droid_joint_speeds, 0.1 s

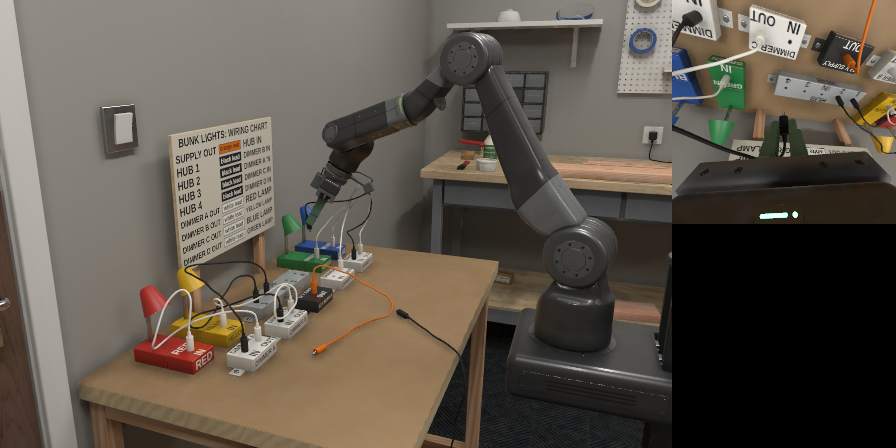R joints 11 40 70 21 46 -41, 695 -131 176, 46 16 -87, -32 95 1, 12. Torso joints 425. Base. Camera 81 1183 567, 37 -89 -27, -92 -38 -1

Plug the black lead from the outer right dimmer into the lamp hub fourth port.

[0.06, 0.36, 0.16, 1.15, -0.73, -1.28, 1.00, 0.000, 0.000, 0.000, 0.00]
